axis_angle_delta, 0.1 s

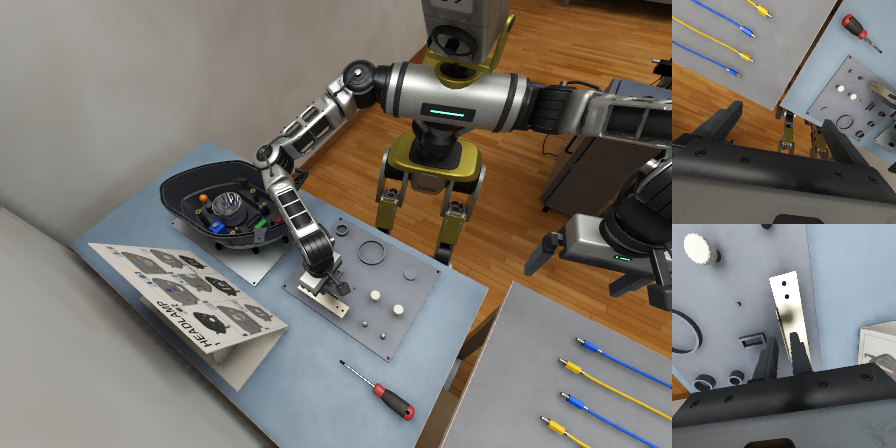R 473 -200 56, 0 -1 -100, 96 -29 0, 18. L 459 240 366, 0 0 -100, 0 -100 0, 110. Base. Camera 763 -15 836, -52 -23 -82, -32 94 -7

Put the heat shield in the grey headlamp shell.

right position: 0.0 0.0 -1.5; rotation: 0.00 0.00 1.00 0.5
left position: 0.0 0.0 0.0
base: 0.0 0.0 0.0
